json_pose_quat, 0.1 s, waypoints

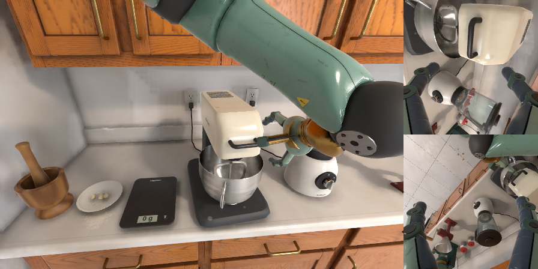R 359 4 642, 0 0 -100, 0 100 0, 83, tips 0 -50 96, 0 49 97. L 398 145 347, 51 64 -57, 35 45 82, 60, tips 0 36 96, 0 -35 97. Camera 101 59 506, 68 57 -46, 64 -77 0
{"right": {"position": [0.359, 0.004, 0.642], "rotation": [0.001, -0.001, -1.000, 0.000], "gripper": 0.083, "thumb": [0.000, -0.050, 0.096], "index": [0.000, 0.049, 0.097]}, "left": {"position": [0.398, 0.145, 0.347], "rotation": [0.153, 0.291, 0.838, 0.435], "gripper": 0.060, "thumb": [0.000, 0.036, 0.096], "index": [0.000, -0.035, 0.097]}}

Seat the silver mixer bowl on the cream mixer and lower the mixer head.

{"done": true}
